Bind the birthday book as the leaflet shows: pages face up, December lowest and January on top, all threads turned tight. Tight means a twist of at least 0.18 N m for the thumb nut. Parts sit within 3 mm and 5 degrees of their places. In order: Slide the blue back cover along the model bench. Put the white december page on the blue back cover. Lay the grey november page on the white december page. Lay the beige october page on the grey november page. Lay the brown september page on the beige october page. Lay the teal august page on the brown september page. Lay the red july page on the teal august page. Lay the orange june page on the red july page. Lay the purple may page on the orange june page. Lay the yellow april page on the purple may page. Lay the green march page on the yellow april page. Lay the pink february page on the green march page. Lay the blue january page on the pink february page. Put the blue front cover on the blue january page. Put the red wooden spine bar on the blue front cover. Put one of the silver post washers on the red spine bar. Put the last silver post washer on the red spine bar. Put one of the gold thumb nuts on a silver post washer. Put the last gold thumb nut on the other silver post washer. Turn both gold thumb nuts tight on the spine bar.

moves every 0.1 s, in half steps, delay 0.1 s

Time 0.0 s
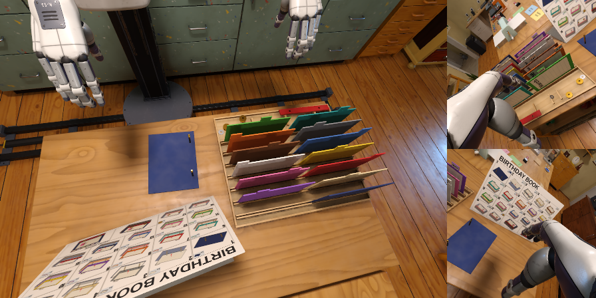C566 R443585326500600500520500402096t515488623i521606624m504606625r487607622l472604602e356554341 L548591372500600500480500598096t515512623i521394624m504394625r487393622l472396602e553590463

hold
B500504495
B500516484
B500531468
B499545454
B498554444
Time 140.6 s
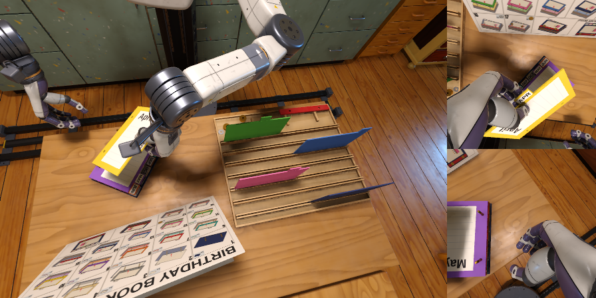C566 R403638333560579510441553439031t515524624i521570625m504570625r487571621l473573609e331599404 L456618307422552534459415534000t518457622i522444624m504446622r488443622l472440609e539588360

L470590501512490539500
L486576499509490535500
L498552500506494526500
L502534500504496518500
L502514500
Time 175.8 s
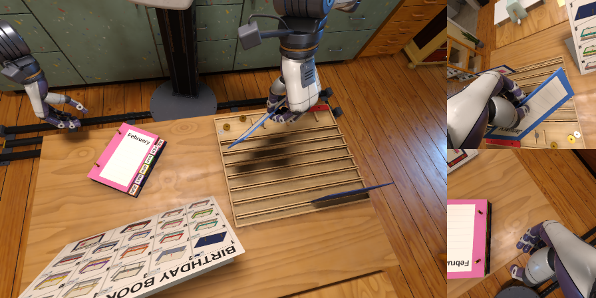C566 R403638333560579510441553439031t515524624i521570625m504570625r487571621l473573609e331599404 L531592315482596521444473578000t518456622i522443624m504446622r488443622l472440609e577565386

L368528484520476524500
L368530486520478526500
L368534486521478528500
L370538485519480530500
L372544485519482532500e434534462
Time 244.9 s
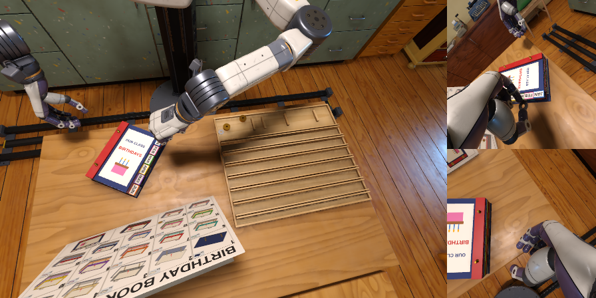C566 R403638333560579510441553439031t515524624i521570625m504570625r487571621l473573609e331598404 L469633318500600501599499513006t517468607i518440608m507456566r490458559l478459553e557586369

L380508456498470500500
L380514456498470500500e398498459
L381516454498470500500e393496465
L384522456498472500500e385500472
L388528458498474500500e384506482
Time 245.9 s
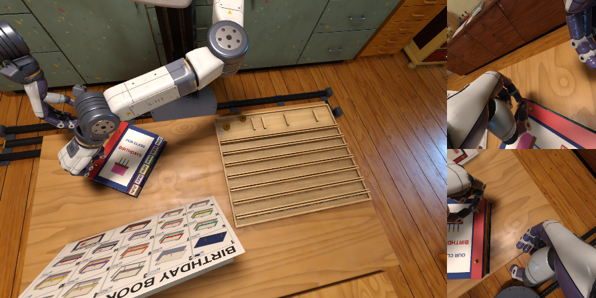C566 R403638333560579510441553439031t515524624i521570625m504570625r487571621l473573609e331598404 L418644299500600501585499553006t517468607i518440609m507455565r490458558l478459552e508589355

Lt500498499i501504498m500501501r500500501l501500501
Lm500501502r500501502
Ll501501502
Lm500500502
hold
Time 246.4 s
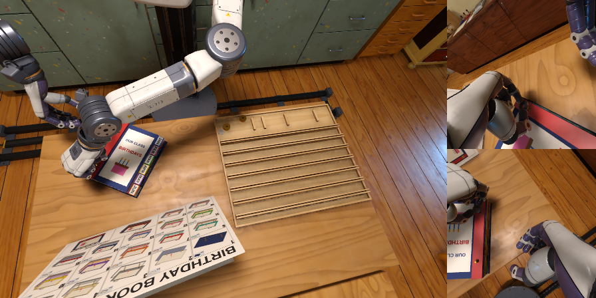C566 R403638333561579510441553439031t515524624i521570625m504570625r487571621l473573609e331598404 L418647299500600500584500554005t517468607i518440609m507456567r490459559l479460554e507591355

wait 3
L502504500
L502508502
L502510502
L500512502
L500512500
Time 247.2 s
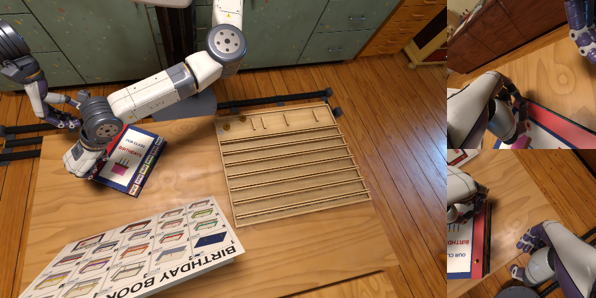C566 R403638333560579510441553439031t515524624i521570625m504570625r487571621l473573609e331598404 L418648299500600500584500554005t517468607i518440609m507456568r490459560l479460554e508592355

L500512500
L500512498
L500512500
L500510500
hold
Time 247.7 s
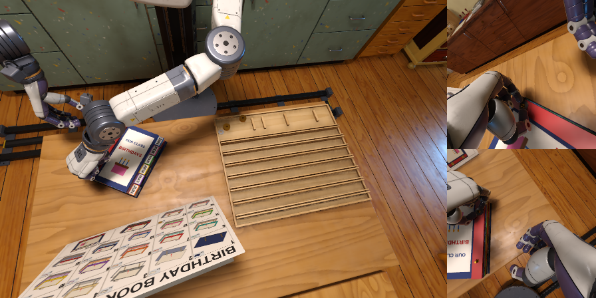C566 R403638333560579510441553439031t515524624i521570625m504570625r487571621l473573609e331598404 L418651299500600500584500554005t518468607i518440609m507456568r490459560l479460554e507593356

L500500500
hold
hold
hold
hold
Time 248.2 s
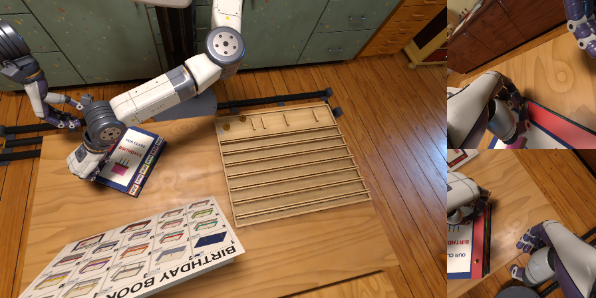C566 R403638333560579510441553439031t515524624i521570625m504570625r487571621l473573609e331598404 L418651299500600500584500554005t518468607i518440608m507456568r490459560l479460554e507593356

hold
Lt499498499r500500501
Lt500499499i500502499
Lt500501500i500499500r500500499
Lt500503500i500497500r500500499
Lt500505500i500495500
Lt499511500i499488500m500500502r500500502l500500501
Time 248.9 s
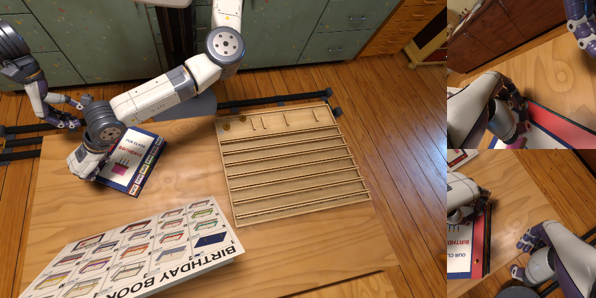C566 R403638333560579510441553439031t515524624i521570625m504570625r487571621l473573609e331598404 L418651299500600500584500554008t517470607i518438608m507456568r490459560l479460555e507593356

Lt497516506i497479507m500500504l500500502
Lt498518514i497471517m500500505l500500503
Lt500516515i498474516r500500502
Lt501511510i500487508m500500502l500500502
Lt499508505i500502501m500500501r500500502
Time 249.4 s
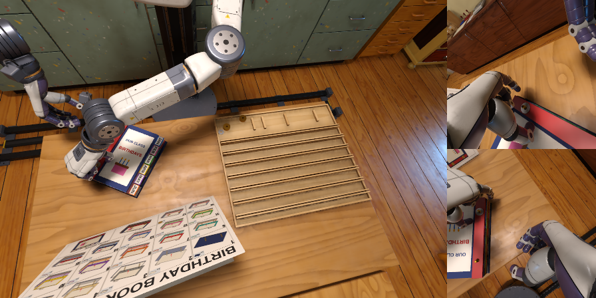C566 R403637334560579510441553439031t515524624i521570625m504570625r487571621l473573609e331598404 L418649299499600500584501554043t515488621i515404625m507456573r490459563l479460557e507593356

Lt500510502i500506500r500500502l500500501
Lt500511500l500500501
Lt501513500m500500501
Lt501514499r500501501
L508518499t500515499l501501501
L508514501t500515499r500501501
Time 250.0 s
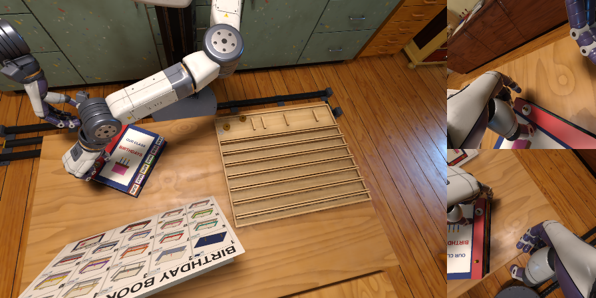C566 R403638334561579510441553439031t515524624i521570625m504570625r487571621l473573609e331598404 L417649299500600501584499554041t516489624i515409625m507456574r490459565l478460559e506592356

L508506501t501514499
L504496500t502510499
L502484500t502505499
L500472500t499497500
L508458503498502500500t498493501
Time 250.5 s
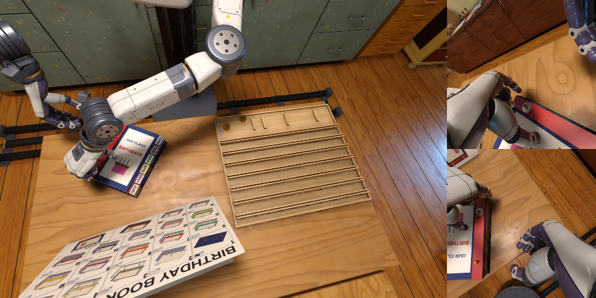C566 R403638333560579510441553439031t515524624i521570625m504570625r487571621l473573609e331598404 L418648299500600501584499554057t518505623i515409625m507456574r490460566l479461560e508592355

L521444508500504500500
L550440516502508498500t499496501
L583450529502512496500
L608466537504514496500e609482510
L616480542504516496500e614484520
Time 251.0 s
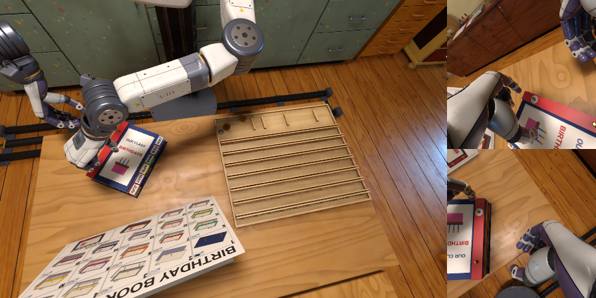C566 R403638333561579510441553439031t515524624i521570625m504570625r487571621l473573609e331598404 L427635303502600500587498550050t515498624i515409625m507456574r490460566l479461560e519587355

L618488542504516496500
L616496544503516494500
L616500544503516494500
L618502544503518494500
L618504542503518494500
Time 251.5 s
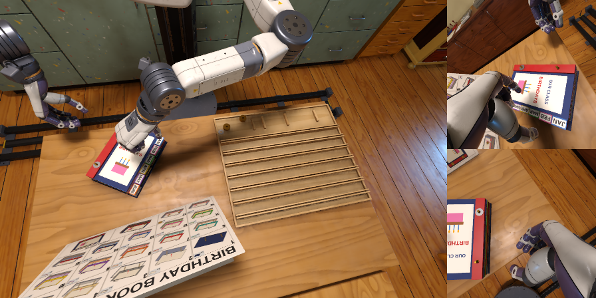C566 R403638333561579510441553439031t515524624i521570625m504570625r487571621l473573609e331598404 L457632314506600501592494538049t515497624i515409625m507456574r490460566l479461560e547585363

L618508544503518494500e588490558
L616508544504516496500e582486561
L618510542504516496500
L616516542503516494500
L616518542503516494500
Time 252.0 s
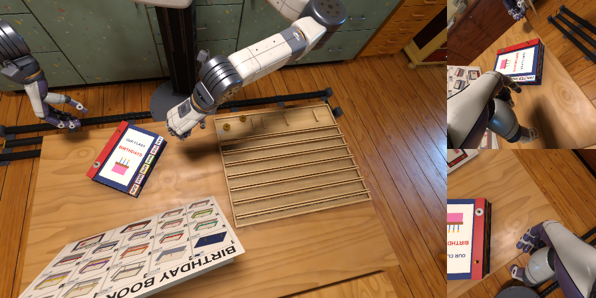C566 R403638334561579510441553439031t515524624i521570625m504570625r487571621l473573609e331598404 L487634325510599502597489524049t515497624i515409625m507456574r490460566l479461560e569582379

L614524542503516494500
L612532540501516494500
L593544534501514494500
L571554526502510496500
L541552514502506498500
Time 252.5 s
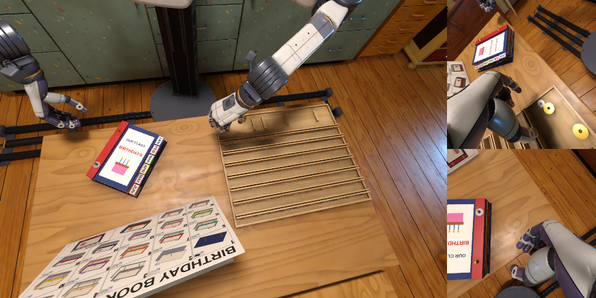C566 R403637334561579510441553439031t515524624i521570625m504570625r487571621l473573609e331598404 L515641336516599501598484510049t515497624i515409625m507456574r490460566l479461560e583581397

L519540506500504498500
L504524502
L500510500
hold
hold
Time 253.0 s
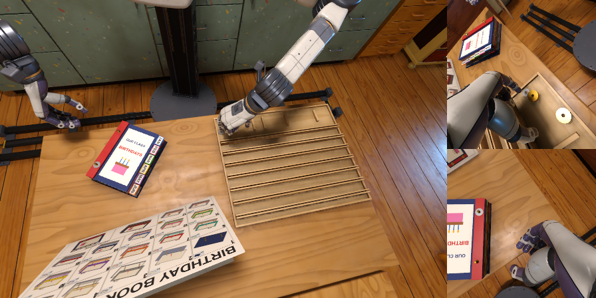C566 R403638333561579510441553439031t515524624i521570625m504570625r487571621l473573609e331598404 L521649338517599500598483507049t515497624i515409625m507456574r490460566l479461560e584582400

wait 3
L498498500
hold
hold
L500502500
L500506500e500494498
L502512500
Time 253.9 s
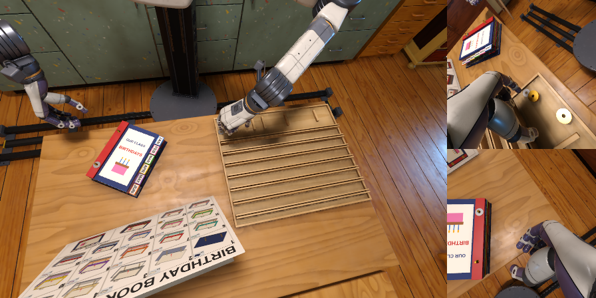C566 R403638333560579510441553439031t515524624i521570625m504570625r487571621l473573609e331598404 L521649338517599501598483507049t515497624i515409625m507456574r490460566l479461560e584582399

L502518500
L502522500
L500518500
L500512500
hold
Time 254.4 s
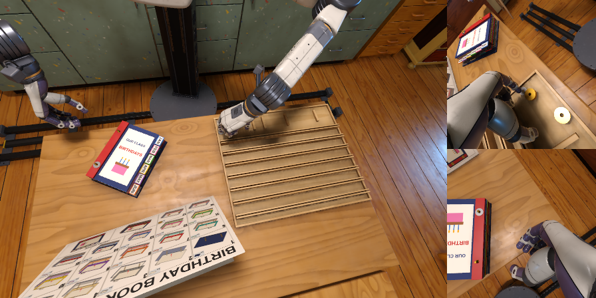C566 R403638333560579510441553439031t515524624i521570625m504570625r487571621l473573609e331598404 L521653338517599501598483507049t515497624i515409625m507456574r490460566l479461560e584583399

hold
hold
L500502500
L500506500
L500510500
L500512500
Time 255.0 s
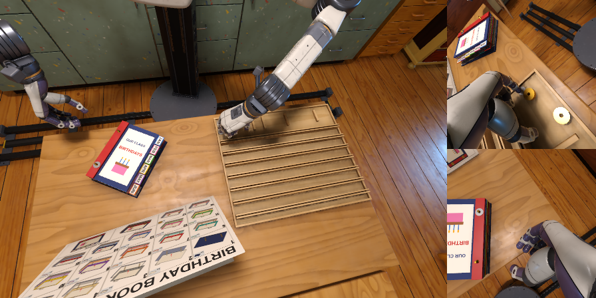C566 R403638333560579510441553439031t515524624i521570625m504570625r487571621l473573609e331598404 L521655338517599501598483507049t515497624i515409625m507456574r490460566l479461560e584583399

L500510500
L500500500
L502500500
Li500499500
hold
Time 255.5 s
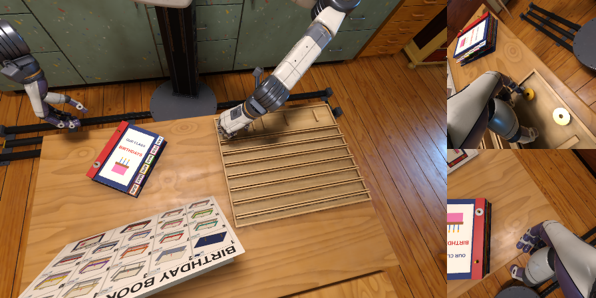C566 R403638333560579510441553439031t515524624i521570625m504570625r487571621l473573609e331598404 L521655338517599500598483507049t515497624i515410625m507456574r490460566l479461560e584583399

hold
hold
hold
L502502498502500500500
L506504495
L511504491
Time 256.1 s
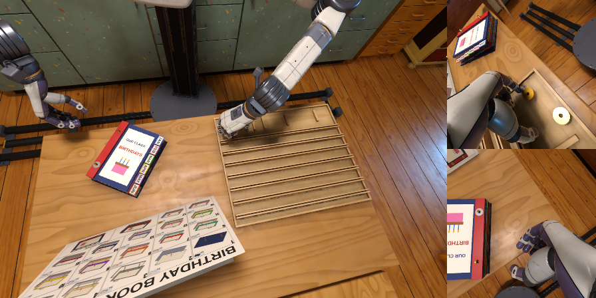C566 R403638334561579510441553439031t515524624i521570625m504570625r487571621l473573609e331598404 L521655338517599501598483507049t515497624i515409625m507456574r490460566l479461560e584583399

L517502486
L521502484
L523500488
L524500496
L526500504i500501501
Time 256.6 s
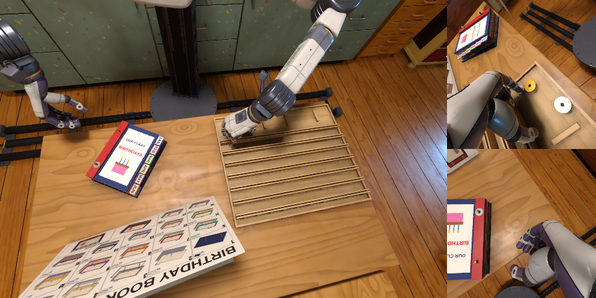C566 R403638333561579510441553439031t515524624i521570625m504570625r487571621l473573609e331598404 L525655335517599501598483507050t515497624i515408625m507456574r490460566l479461560e583583398

L525500510
L525500512
L523500514i500502500
L520500516
L516500521
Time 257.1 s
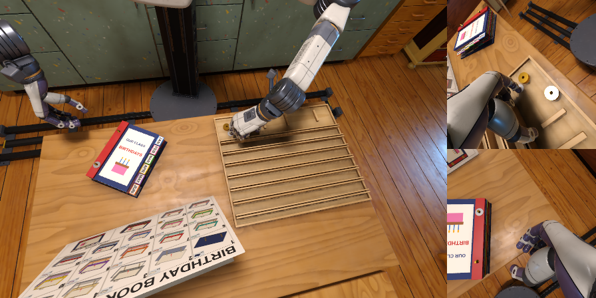C566 R403638333561579510441553439031t515524624i521570625m504570625r487571621l473573609e331598404 L531655337517599501598483507049t515497624i515409626m507456574r490460566l479461560e586582403

L514500521
L514502523i500499499
L514502521
L512504519i500499500
L509504513
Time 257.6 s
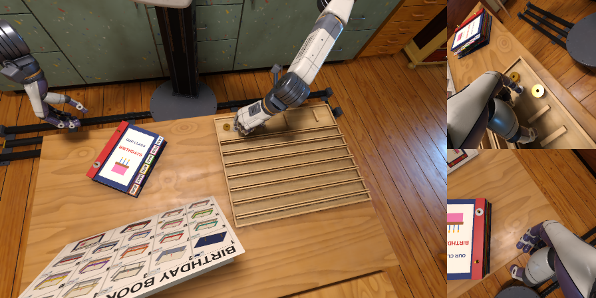C566 R403638333561579510441553439031t515524624i521570625m504570625r487571621l473573609e331598404 L535655342517599501598483507049t515497624i515410625m507456574r490460566l479461560e588580408

hold
hold
hold
Li501501500
L502498502t501495496i501509490
L502492502t501489488i501512484
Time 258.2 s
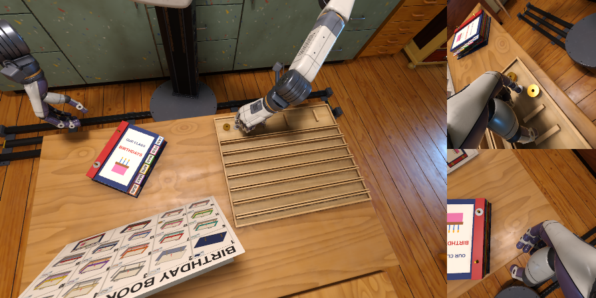C566 R403638334561579510441553439031t515524624i521570625m504570625r487571621l473573609e331598404 L536655344516599501598484507050t515497624i514409625m507456574r490460566l479461560e589579409

L500480500t500489483i501510484
L500474498t500491486i501509491
L498476498t500489493i501510497
L498482498t501490498i501506499
L492478499500508502500t501496500i501505500
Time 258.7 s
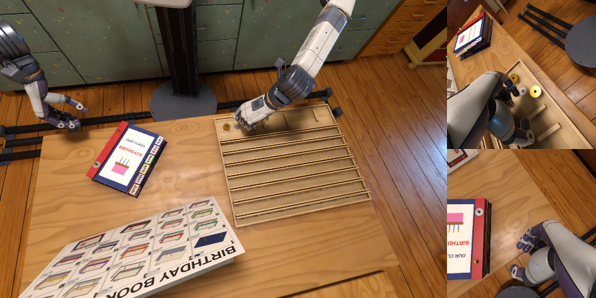C566 R403638333561579510441553439031t515524624i521570625m504570625r487571621l473573609e331598404 L536651344517599501598483507025t516481607i517427608m507456574r490460566l479461560e589578410

L482476498501518506500
L465488495501532510500t500501500
L455508494503542514500
L457530494503548516500t500497500
L467544495503550516500t500499499i500502499m500500499l500500499
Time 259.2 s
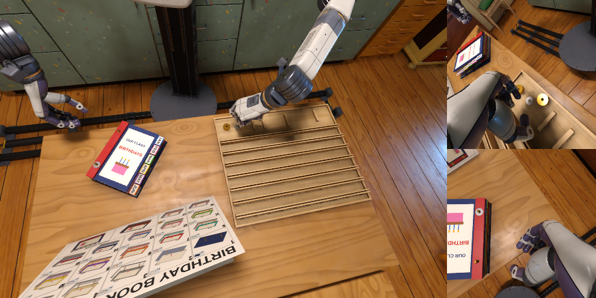C566 R403638334560579510441553439031t515524624i521570625m504570625r487571621l473573609e331598404 L530648343511599499599489487018t517477607i517432608m507456574r490460566l479461560e587580405

L482548498505542512500t500498500i499500500m499500500
L492542499505532508500t500498499i500502499m500500499
L498530500503520506500t500499500i500500501m500500501
L500518500
L500508500500502500500l500500501
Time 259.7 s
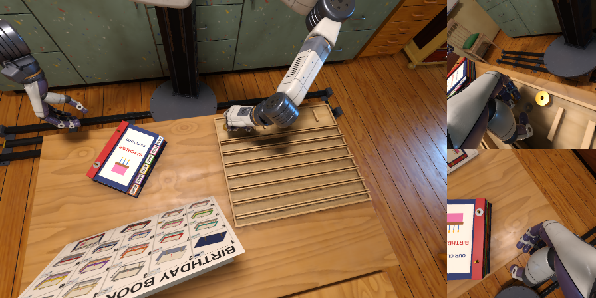C566 R403638333560579510441553439031t515524624i521570625m504570625r487571621l473573609e331598404 L525658342500600500589500455014t517474606i517433607m506456574r490460566l479461559e581588396

Li500499500
hold
hold
L500502500m500500499
hold
L500506502
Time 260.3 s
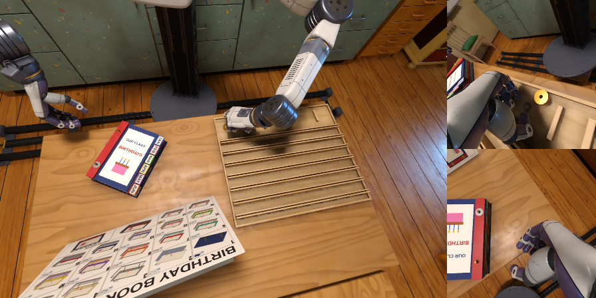C566 R403638333561579510441553439031t515524624i521570625m504570625r487571621l473573609e331598404 L525659342500600500589500454015t517474606i517432608m506456575r490460566l479461560e581589396

L500508504
L500510502
L500508500
L500510500
L500510500
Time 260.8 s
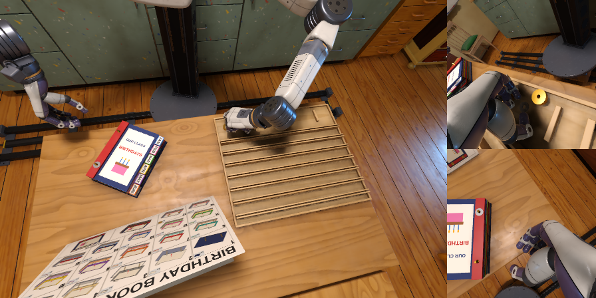C566 R403638333560579510441553439031t515524624i521570625m504570625r487571621l473573609e331598404 L525661343500600500589500454015t517474606i517432608m506456574r490460566l479461560e581589396

L500508500
L500500500
hold
hold
hold
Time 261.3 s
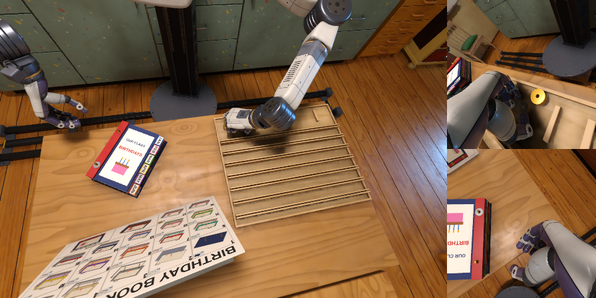C566 R403638333561579510441553439031t515524624i521570625m504570625r487571621l473573609e331598404 L525662343500600500589500454015t517474606i517432608m506456574r490460566l479461560e580590396

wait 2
L502500500t501495500i500505500
hold
Li501505500
Lt500498500i501505500
Li501505500
Lt500498500i500505500
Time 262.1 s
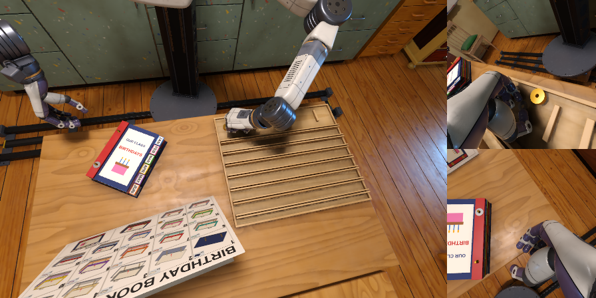C566 R403638333560579510441553439031t515524624i521570625m504570625r487571621l473573609e331598404 L525662343500600500589500454007t518469606i518439608m506456574r490460566l479461560e581589396

Lt500500499i500501499l500500499
L500502500t500497498i500503498m500500497r500500497l501500498
Ll501500497
L500502500t501496498i501505498m500500497r500500497
L500504500m500500497r500500497l501500497
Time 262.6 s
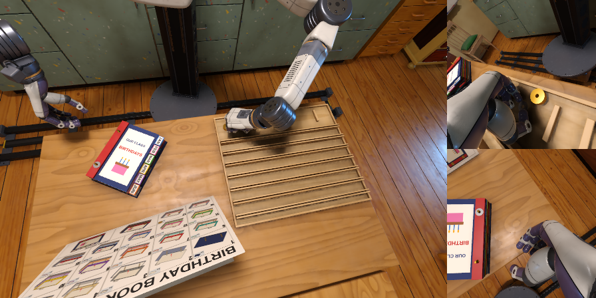C566 R403638333560579510441553439031t515524624i521570625m504570625r487571621l473573609e331598404 L525662343500600500589500454006t518469607i518439608m506456571r490460563l479461558e581589396

Lm500500497r500500497
L500502500t500497498m500500497r500500497l500500498
hold
Lm500500497r499499498l500499498
hold
hold
